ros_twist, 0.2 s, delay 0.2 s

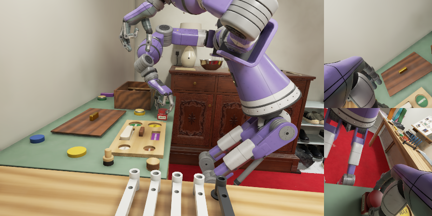R 357 103 806, 1 0 -100, -88 48 0, 36, tips 15 21 124, 24 70 125, 7 72 125, -10 41 59. L 441 297 1072, 0 0 -100, -100 2 0, 45, tips 15 -9 125, 21 -71 127, 4 -67 126, -10 -40 66. Base. Camera 285 1036 1072, 8 -96 -27, -100 -9 4

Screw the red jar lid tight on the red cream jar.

right_twist: {linear: {x: -0.002, y: 0.007, z: -0.003}, angular: {x: 0.01, y: 0.02, z: -1.75}}
right_gripper: {position: 0.021}
right_thumb: {thumb_x: 0.000, thumb_y: 0.000, thumb_z: 0.000}
right_index: {index_x: 0.000, index_y: 0.000, index_z: 0.000}
right_middle: {middle_x: 0.000, middle_y: 0.000, middle_z: 0.000}
right_ring: {ring_x: 0.000, ring_y: 0.000, ring_z: 0.000}
left_twist: {linear: {x: 0.000, y: 0.000, z: 0.000}, angular: {x: 0.00, y: 0.00, z: 0.00}}
left_gripper: {position: 0.045}
left_thumb: {thumb_x: 0.000, thumb_y: 0.000, thumb_z: 0.000}
left_index: {index_x: 0.000, index_y: 0.000, index_z: 0.000}
left_middle: {middle_x: 0.000, middle_y: 0.000, middle_z: 0.000}
left_ring: {ring_x: 0.000, ring_y: 0.000, ring_z: 0.000}
cmd_vel: {linear: {x: 0.000, y: 0.000}, angular: {z: 0.00}}
